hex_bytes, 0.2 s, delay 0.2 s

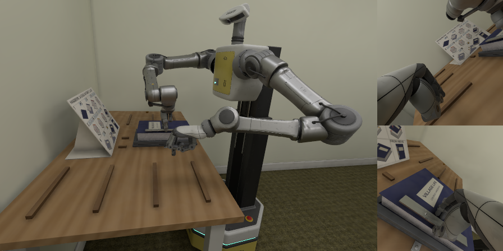R -108 340 967, 6 100 1, -17 0 99, 24, tips 15 29 134, 25 70 135, 7 69 135, -11 47 60. L -35 317 628, -38 93 2, 92 38 -6, 0, tips 22 -47 87, 19 -52 134, 6 -47 80, -11 -43 72. Base. Camera 1180, 2 31 95, 100 -6 0

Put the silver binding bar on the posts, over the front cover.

7FA7B8800800800800C4C800800800800800800800800800800800800800800800800800800FFF800800800800800800800800800800800800800800800
